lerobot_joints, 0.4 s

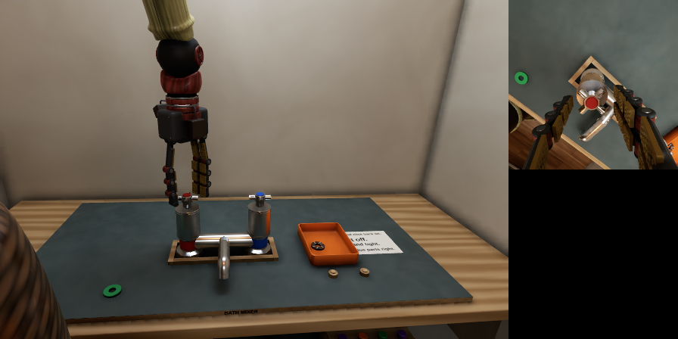R joints 7 29 38 86 0 27 115, 588 -64 168, 0 0 -100, 85 -52 0, 61. Torso joints 417. Base. Camera -3 -287 448, 93 12 -34, 14 -99 3
{"j1.pos": 6.7, "j2.pos": 28.6, "j3.pos": 37.6, "j4.pos": 86.4, "j5.pos": 0.0, "j6.pos": 27.0, "j7.pos": 114.6, "grip.pos": 46, "t1.pos": 416.9, "forward.pos": 0.0, "left.pos": 0.0, "turn_left.pos": 0.0}

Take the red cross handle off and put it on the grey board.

{"j1.pos": 6.7, "j2.pos": 29.4, "j3.pos": 38.0, "j4.pos": 86.1, "j5.pos": -0.1, "j6.pos": 26.1, "j7.pos": 114.7, "grip.pos": 46, "t1.pos": 417.0, "forward.pos": -0.1, "left.pos": 0.0, "turn_left.pos": 0.0}
